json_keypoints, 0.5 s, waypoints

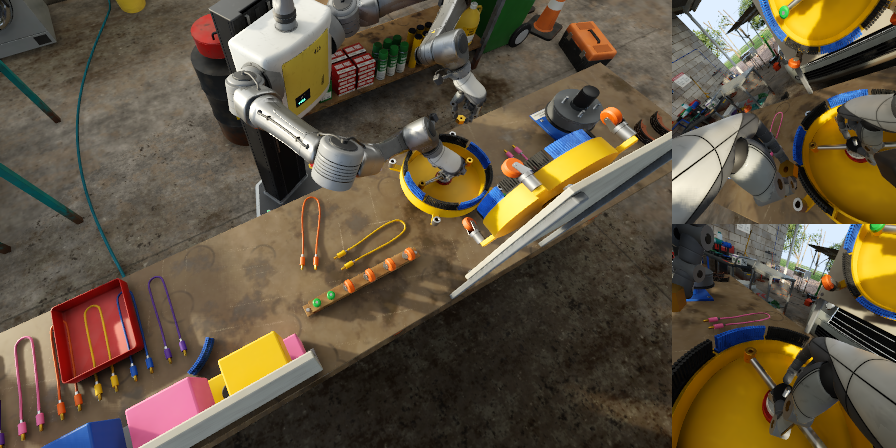R 646 88 96, 0 29 -96, 100 9 2, 15, tips 16 29 123, 18 72 124, 7 48 68, -11 47 60. L 596 203 217, 0 0 -100, -99 -17 0, 10, tips 16 -32 134, 17 -68 135, 7 -48 68, -11 -47 60. Base. Camera 738 -670 1024, -26 36 -90, 80 60 0
{"right": {"points": [646.3, 52.9, 211.2, 628.5, 86.7, 96.1, 663.5, 89.8, 96.9], "thumb": [16.0, 28.6, 122.5], "index": [17.6, 72.0, 123.7], "middle": [6.7, 48.1, 68.4], "ring": [-11.0, 46.8, 60.4]}, "left": {"points": [596.5, 202.9, 336.8, 581.4, 200.6, 216.8, 611.1, 205.7, 216.8], "thumb": [15.5, -31.9, 133.6], "index": [16.6, -68.3, 135.0], "middle": [7.0, -48.3, 67.8], "ring": [-10.9, -46.9, 60.4]}, "base": [0.0, 0.0, 0.000]}

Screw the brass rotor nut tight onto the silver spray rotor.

{"right": {"points": [646.9, 52.4, 222.1, 625.5, 85.9, 106.9, 667.7, 89.5, 107.9], "thumb": [14.9, 23.0, 122.6], "index": [16.6, 77.6, 123.7], "middle": [6.7, 46.0, 76.6], "ring": [-10.9, 45.6, 66.5]}, "left": {"points": [596.4, 203.0, 337.0, 586.2, 201.5, 217.0, 605.9, 204.9, 217.0], "thumb": [18.5, -50.9, 127.6], "index": [19.4, -51.0, 129.2], "middle": [6.9, -47.6, 68.3], "ring": [-10.9, -46.3, 60.5]}, "base": [0.0, 0.1, 0.001]}
